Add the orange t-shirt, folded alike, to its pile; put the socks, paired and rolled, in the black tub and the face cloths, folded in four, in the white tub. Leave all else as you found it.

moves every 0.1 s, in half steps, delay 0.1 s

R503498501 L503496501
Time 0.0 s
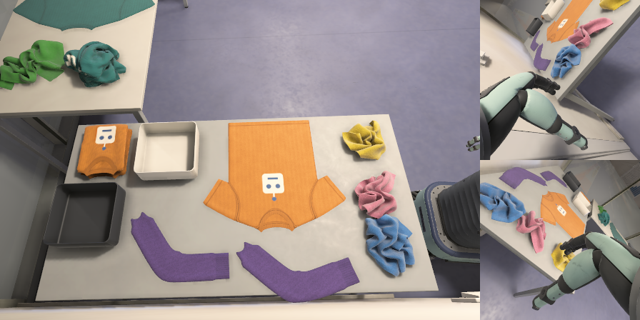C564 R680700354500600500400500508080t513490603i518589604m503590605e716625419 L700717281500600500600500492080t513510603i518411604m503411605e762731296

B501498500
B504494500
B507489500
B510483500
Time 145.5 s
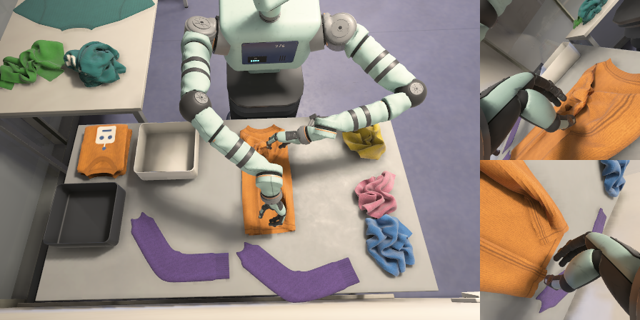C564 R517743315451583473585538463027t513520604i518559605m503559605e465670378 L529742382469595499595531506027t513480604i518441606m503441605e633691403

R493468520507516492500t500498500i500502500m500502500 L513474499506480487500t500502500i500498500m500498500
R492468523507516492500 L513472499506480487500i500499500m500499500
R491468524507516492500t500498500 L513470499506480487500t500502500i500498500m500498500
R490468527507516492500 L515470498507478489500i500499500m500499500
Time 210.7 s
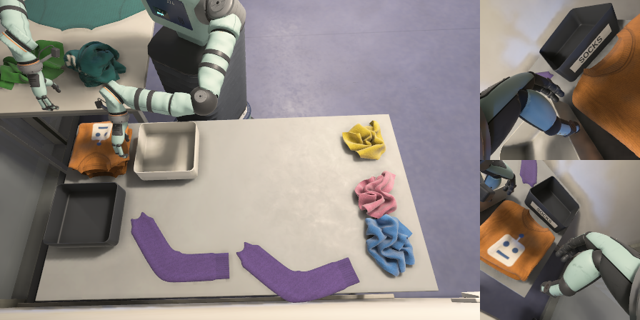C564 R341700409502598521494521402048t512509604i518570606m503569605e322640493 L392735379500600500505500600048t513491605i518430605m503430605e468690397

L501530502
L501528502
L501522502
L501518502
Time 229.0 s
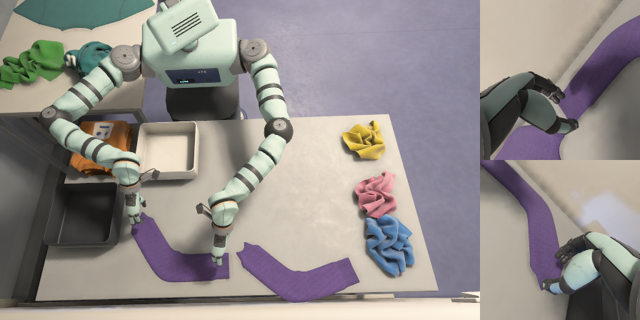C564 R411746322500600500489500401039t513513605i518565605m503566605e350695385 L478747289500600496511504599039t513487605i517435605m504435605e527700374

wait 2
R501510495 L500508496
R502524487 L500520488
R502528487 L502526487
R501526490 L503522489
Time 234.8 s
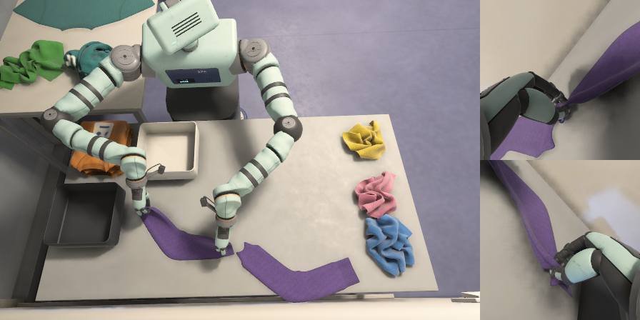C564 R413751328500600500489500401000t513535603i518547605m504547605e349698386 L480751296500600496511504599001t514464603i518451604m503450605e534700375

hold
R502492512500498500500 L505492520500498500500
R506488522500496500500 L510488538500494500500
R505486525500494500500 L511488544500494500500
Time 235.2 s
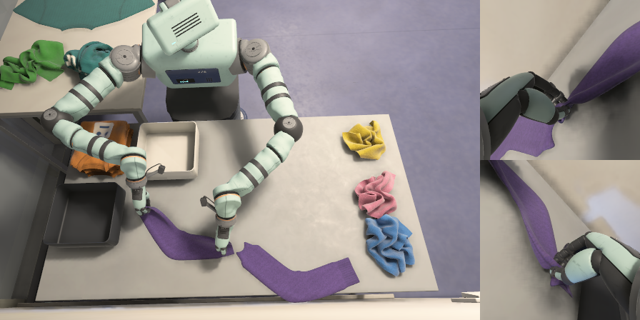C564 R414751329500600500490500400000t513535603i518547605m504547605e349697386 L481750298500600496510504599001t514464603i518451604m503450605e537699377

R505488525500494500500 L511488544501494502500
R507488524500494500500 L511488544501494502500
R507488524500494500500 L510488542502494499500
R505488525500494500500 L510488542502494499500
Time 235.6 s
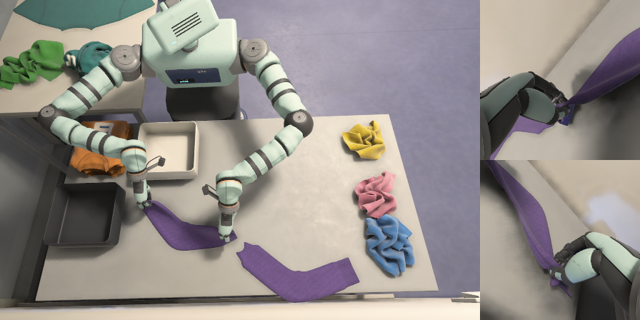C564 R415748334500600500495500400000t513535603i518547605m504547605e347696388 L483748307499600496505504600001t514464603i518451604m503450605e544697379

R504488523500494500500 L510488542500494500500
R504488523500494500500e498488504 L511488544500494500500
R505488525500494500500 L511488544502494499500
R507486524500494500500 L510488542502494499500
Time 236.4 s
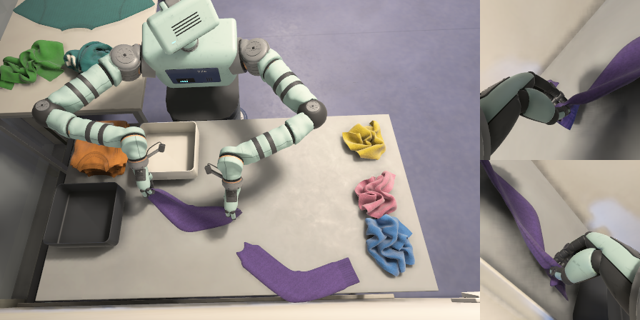C564 R417745343500600501503501400000t513535603i518547605m504547605e345692390 L487745323500600496497504600001t514464603i518451604m503449605e552693384

L499496503
hold
B500504500
B500514500
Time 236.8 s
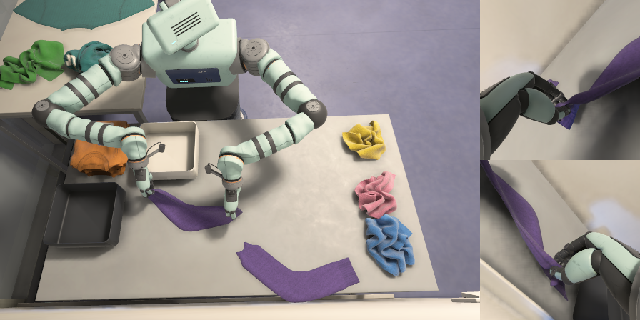C564 R417745342500600500503500400000t513535603i518547605m504547605e346692390 L487745323501600497497503600001t514464603i518451604m503449605e553692384

B500526500
R511496503 L511500503499500503500 B500536501
B500545501
B500553500
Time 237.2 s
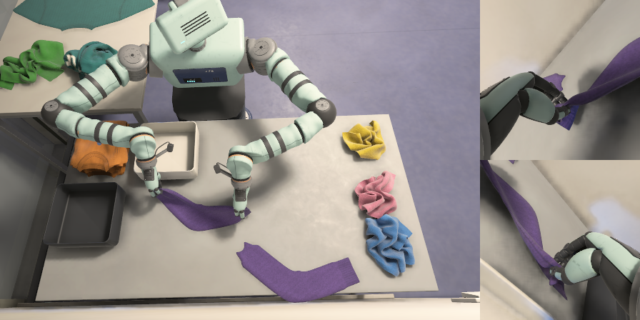C564 R429745343500600500503500400000t513535603i518547605m504547605e361692389 L500745323500600497497503600001t514464603i518451604m503449605e568693385

B500559500
B500563501
B500565501
B500565501
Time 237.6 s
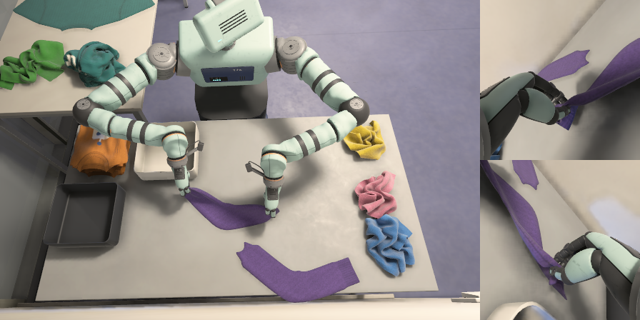C564 R456745343500600500503500400000t513535603i518547605m504547605e388692390 L527745324500600497497503600001t514464603i518451604m503449605e596693385

L501496502 B500562501
B499558501
B499552501
B500544501
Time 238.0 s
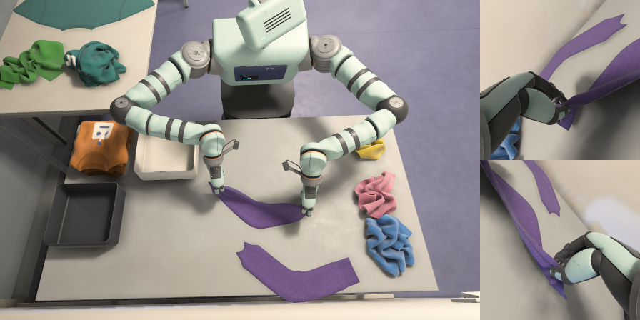C564 R484745344500600500503500400000t513535603i518547605m504547605e414692391 L554745325500600497497503600001t514464603i518451604m503449605e621693387

B500533500
B500523500
B500512500
hold
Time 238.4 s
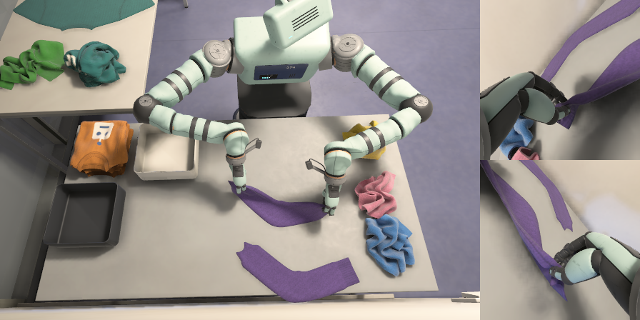C564 R497745344500600500503500400000t513535603i518547605m504547605e425692391 L568745325500600497497503600001t513464603i518451604m503449605e632693387

hold
hold
hold
hold
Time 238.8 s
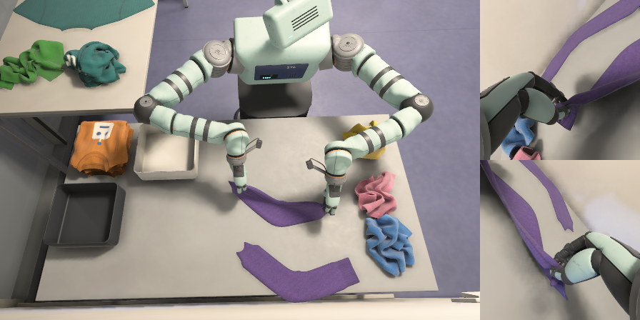C564 R497745344500600500503500400000t513535603i518547605m504547605e425692391 L567745325500600497497503600001t513464603i518451604m503449605e632693387

hold
hold
hold
R500498504488502500500 L500498504488502500500
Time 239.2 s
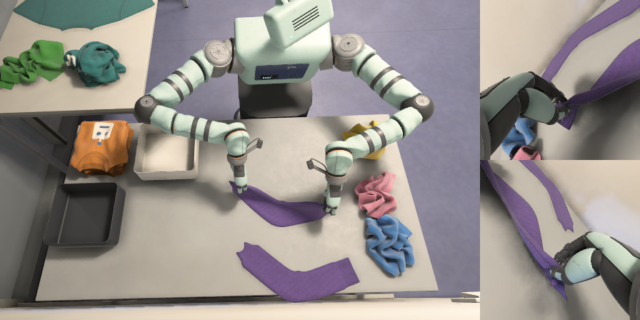C564 R497745344500600500503500400000t513535603i518547605m504547605e425692391 L568745325500600497497503600001t513464603i518451604m503449605e632693387

R502498508477504500500 L501498506477502500500
R501498511472504500500 L502498508472504500500
R501498511472504500500 L501500509472504500500m500504498
R502500512473504502500 L501500509472504500500
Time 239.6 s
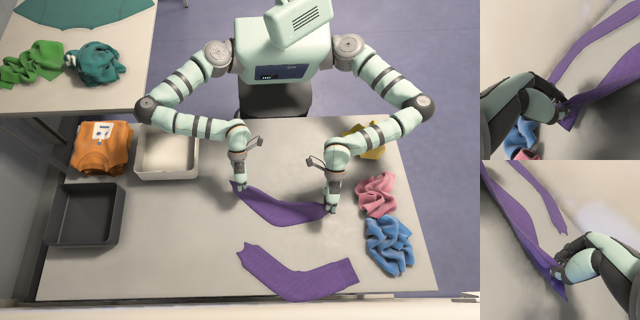C564 R497745345500599484501484401000t513535603i518547605m504547605e424695392 L568745326500598480499520598001t513464603i518451604m503449605e636696389

R503502514473502502500 L503502510472504500500
R504502516472502500500 L503502510472504500500
R503502517472504500500 L501502511472504500500
R503504517472504500500 L501504511472502500500
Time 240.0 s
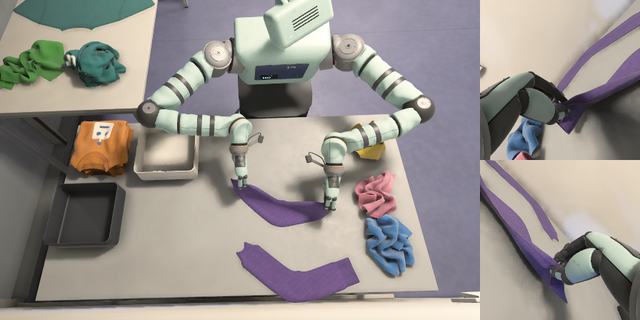C564 R498746347499594466499466406000t513535603i518547605m504547605e424699391 L568745326499593462502538593001t513464603i518451604m503450605e638700391

R505504518473504502500 L502504512475502501500
R505504518484504500500 L502504512485504502500
R504504519495504499500 L502506512494504501500e505502504
R505508520500504500500e512516493 L503508514499504498500e504500502
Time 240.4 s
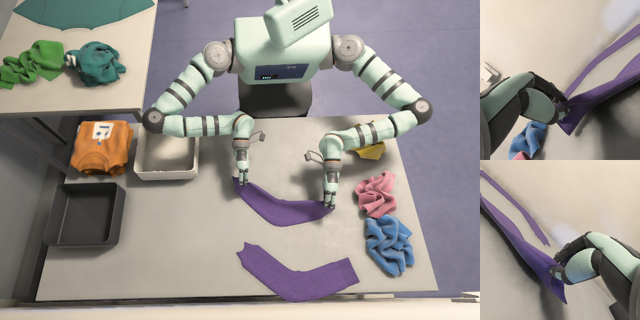C564 R498747350498587450496450413000t513535603i518547605m504547605e427709390 L569747328497585447504553585001t514463602i518450604m503450605e641705393

R506512522500504500500e514518492 L503510517500504500500e506506506
R508514526500504500500 L502514520500504500500
R508514530 L503516521500504500500
R506516531500504500500e512550505 L503516521500504500500
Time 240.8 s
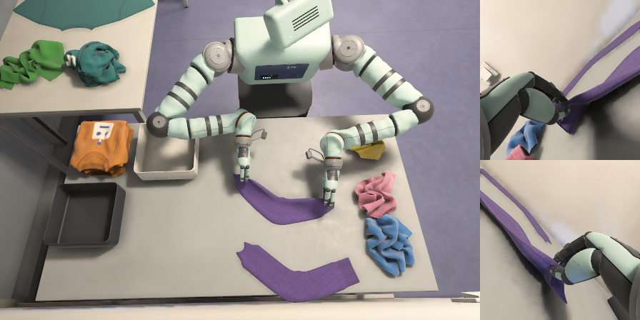C564 R500750355497587450493450414000t513535603i518547605m504547605e429714389 L569750332496585447506553584001t514463602i518450604m503450605e643707395

R509518532e513578518 L504518523
R513522534e513640559 L503520526500504500500
R509520532498504501500e519668593 L503518526
R498496501500500500500 L498496501500500500500
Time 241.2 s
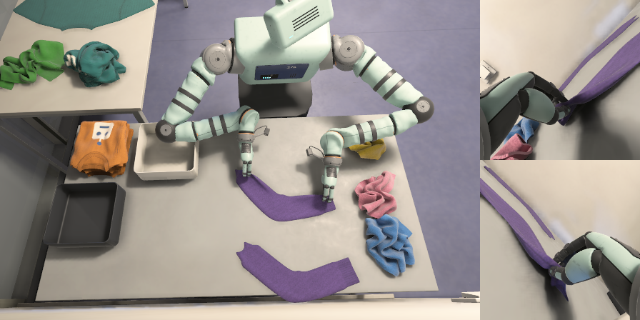C564 R502754361496587450492450414000t513535603i518547605m504547605e431730394 L570755337494585447509553584001t514463602i518450604m503450605e645709397

hold
hold
hold
hold
R501498502504500500500e503540521 L497496502502500499500
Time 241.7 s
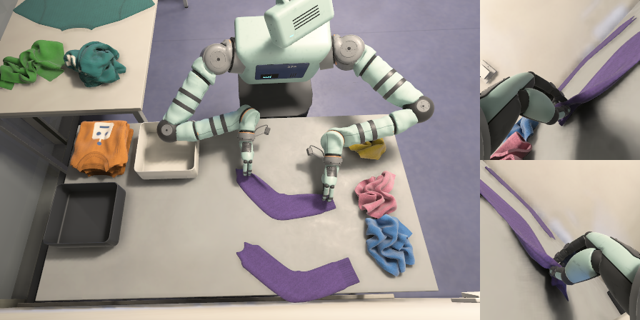C564 R502754361496587451492450414000t513535603i518547605m504547605e431730394 L570754336494585447508553584001t514463602i518450604m503450605e644709397

R499496503507500500500t501509497i499492498m500497499e507576544 L498494504506500499500t501491497
R497496499500500500500t501500499i499499499m500501499 L497496499500500500500t500496498i500505498m501502499
Rt500492501i499505500m500505500 L496496498496500500500t499504501i500501500m500499500
R497498499t500491501i500506500m500506500 Lt499510502i500497501m500497501
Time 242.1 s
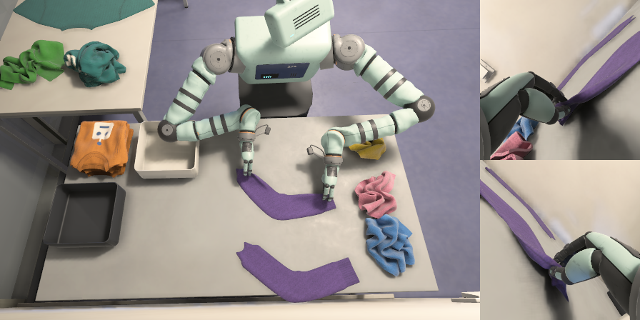C564 R502753361496587451492450413001t513534603i518547605m504548604e431731395 L570754336495585448508553585001t514464603i518451604m503450605e644709397

Rt500490502i500507501 Lt499511502i500496501
Rt500495501i500503501
hold
Lt500501500
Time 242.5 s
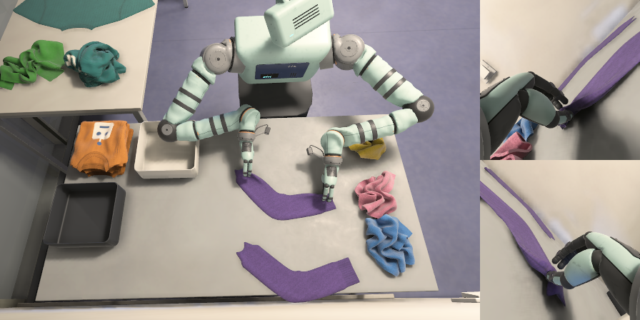C564 R502753361496587451492450413016t513525605i518554606m504553605e431731395 L570754336494585447508553584015t512475605i518447605m503447606e644709397

hold
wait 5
R501494502e503540529 L497492502e503520510
R501478502499500498500e514592582 L497474502e506556535
R497496499 L497496499e497488495
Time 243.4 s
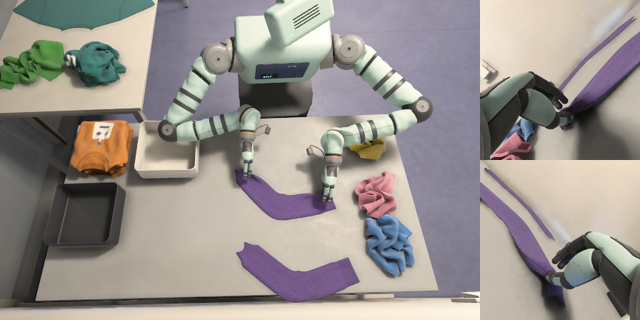C564 R502752360496587451492450414016t513525605i517553606m504553605e431732395 L570755336494586449508552585015t513475604i518447605m503447606e645717400

hold
R496498500500500500500
R498500501
hold
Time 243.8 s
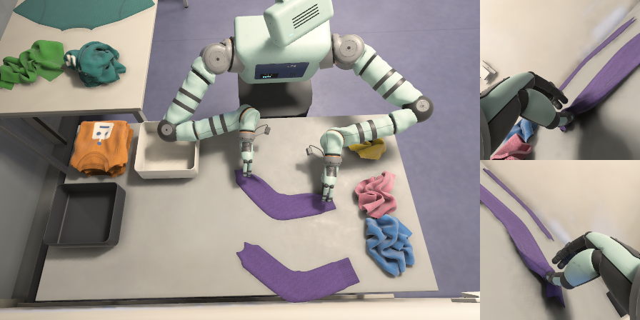C564 R502752360496587450492450414016t513525605i517553606m504553605e431731395 L570754336495585447508553584015t513475604i518447605m503447606e644709397

hold
hold
R496464481513498499500t500498500i500502500m500502501e502508503 L498474492514500497500t500502500i500498500m500498500
R495430464530496499500e503484489 L500452484528502496500
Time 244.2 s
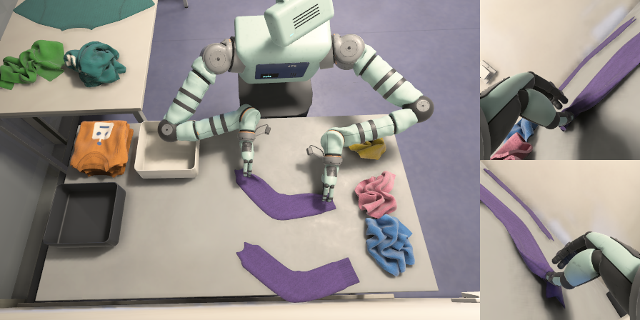C564 R502749359496589454492454412016t513525605i517554606m504554605e431732395 L570752336495587451509549587016t513475604i518446605m503446606e644707396

R495414452536492498500t500496500i500504500m500504501 L501436478533502497500t500505500i500496500m500496500
R498416448534488499500t500498500i500502500m500502500 L504430479535500496500t500502500i500498500m500498500
R501430449532484500500t500495500i500505500m500505500 L507432475535500496500t500505500i500495500m500495500
R501446449531482501500t500499500i500501500m500501500 L507440473535500496500t500502500i500498500m500498500
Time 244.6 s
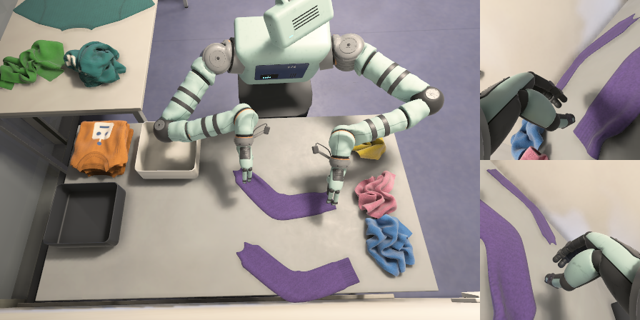C564 R502734349499597476499476403022t513522605i517557606m504557606e431721390 L571740331498596471511529595022t512478604i518443605m503443606e643695395

R502456448531482501500t500495500i500505500m500505500 L508446470535500496500t500505500i500495500m500495500
R502460448531482501500t500499500i500501500m500501500e528480477 L508448470533500497500t500502500i500499500m500499500
R504470454524484502500t500495500i500505500m500505500 L508458470529500497500t500504500i500496500m500496500
R503480461520484502500t500499500i500501500m500501500 L509468472522502499500t500502500i500498500m500498500
